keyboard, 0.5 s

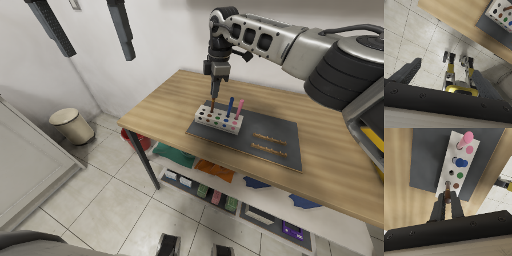R 82 276 438, 0 100 0, 9 0 -100, 13. L -168 80 265, 0 100 0, 99 0 -15, 110. Base. Camera 419, 0 73 69, 100 0 0

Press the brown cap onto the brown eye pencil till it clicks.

R> f16 w1 x13
